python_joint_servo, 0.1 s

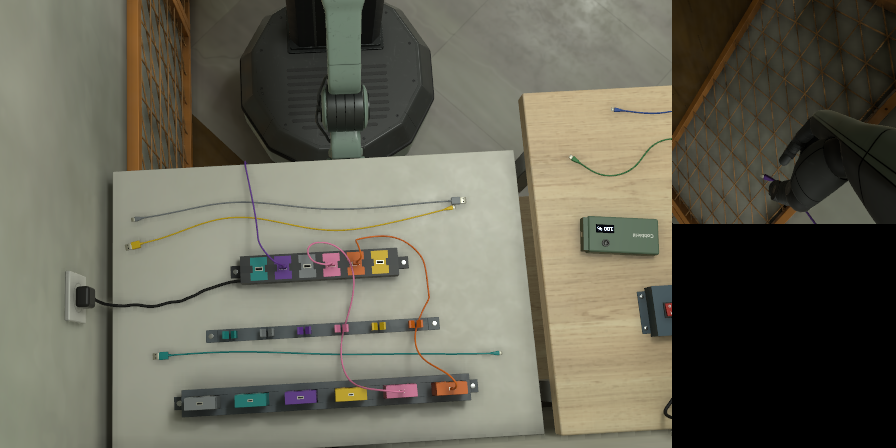R joints 1 30 36 -62 -106 24, 463 -200 524, -89 -42 -16, 45 -85 -28, 14, tips 19 33 149, 20 80 150, 8 52 89, -14 49 80. Torso joints 404. Base. Camera 865 -55 2269, -20 1 -98, 5 100 0
arm.servo_j([0.010, 0.524, 0.630, -1.085, -1.850, 0.424])
arm.gripper.move(0.014)
arm.move_thumb(0.019, 0.033, 0.149)
arm.move_index(0.020, 0.080, 0.150)
arm.move_middle(0.008, 0.052, 0.089)
arm.move_ring(-0.014, 0.049, 0.080)
torso.move(0.404)
base.move(0.000, 0.000, 0.000)

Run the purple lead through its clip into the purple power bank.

arm.servo_j([0.016, 0.504, 0.663, -1.087, -1.859, 0.414])
arm.move_index(0.020, 0.079, 0.150)
